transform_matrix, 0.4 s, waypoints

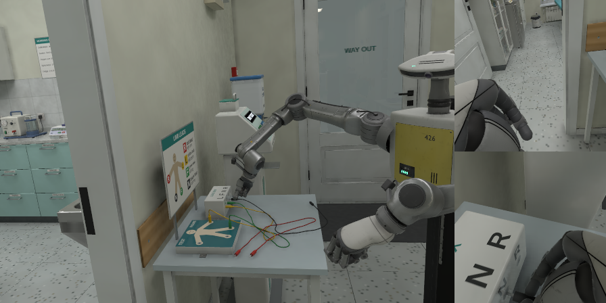R 538 -656 43, 56 1 -83, -49 -80 -34, 0, tips 18 41 122, 20 61 124, 7 49 67, -11 47 60. L 601 206 185, -9 -42 -90, -97 22 0, 10, tips 17 -32 123, 18 -70 124, 7 -47 80, -11 -43 71. Base. Camera 1110 830 652, -34 -91 -23, -93 37 -8
right matrix: 0.667 -0.492 0.559 0.538 -0.599 -0.801 0.011 -0.656 0.442 -0.343 -0.829 0.043; gripper: 0.000; thumb: 0.018 0.041 0.122; index: 0.020 0.061 0.124; middle: 0.007 0.049 0.067; ring: -0.011 0.047 0.060
left matrix: -0.202 -0.975 -0.094 0.601 -0.881 0.223 -0.418 0.206 0.428 -0.002 -0.904 0.185; gripper: 0.010; thumb: 0.017 -0.032 0.123; index: 0.018 -0.070 0.124; middle: 0.007 -0.047 0.080; ring: -0.011 -0.043 0.071
base: 0.000 0.000 0.000

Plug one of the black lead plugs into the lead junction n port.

right matrix: 0.668 -0.491 0.560 0.544 -0.599 -0.801 0.012 -0.659 0.442 -0.343 -0.829 0.044; thumb: 0.021 0.060 0.113; index: 0.022 0.045 0.115; middle: 0.007 0.049 0.068
left matrix: -0.202 -0.975 -0.094 0.601 -0.881 0.223 -0.418 0.205 0.428 -0.002 -0.904 0.185; index: 0.018 -0.069 0.124; ring: -0.011 -0.044 0.070
